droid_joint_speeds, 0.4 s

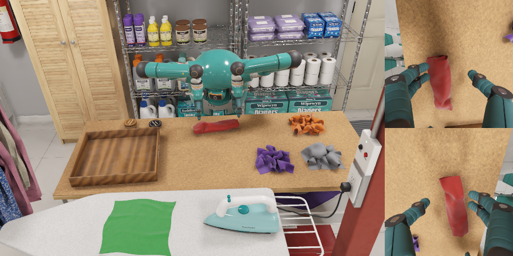R joints 141 67 -81 111 112 -91 -109, 464 -112 122, 9 1 -100, -99 -8 -9, 74, tips 0 -46 145, 12 45 147, -12 45 147. L joints 148 64 -89 113 -66 87 83, 446 94 121, 10 1 -99, 99 9 10, 74, tips 0 46 146, 12 -45 147, -12 -45 147. Torso joints 333. Base. Camera 1967 -32 1102, -81 -6 -58, -4 100 -5

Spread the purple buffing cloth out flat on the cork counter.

[-0.02, 0.01, 0.01, -0.38, 0.15, -0.23, -0.34, 0.41, 0.000, 0.000, 0.000, 0.000, 0.000, 0.000, 0.000, 0.000, 0.000, -0.03, 0.13, -0.04, -0.31, 0.18, 0.20, -0.40, 0.41, 0.000, 0.000, 0.000, 0.000, 0.000, 0.000, 0.000, 0.000, 0.000, 0.000, 0.000, 0.000, 0.000]
